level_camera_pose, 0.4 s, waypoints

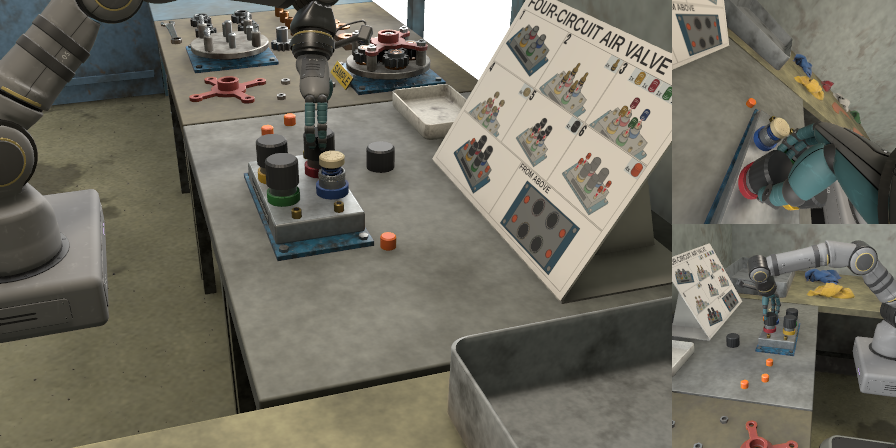R -34 460 1095, 0 100 0, -10 0 -100, 46, tips 13 9 105, 20 67 105, 5 67 105. Base. Camera 562, -1 49 87, 100 2 0
R491615524500600500490500400046t500500500i500500500m500500500 B500500500

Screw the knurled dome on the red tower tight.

R491615524500600500576500435054t500498500i500504500m501505500
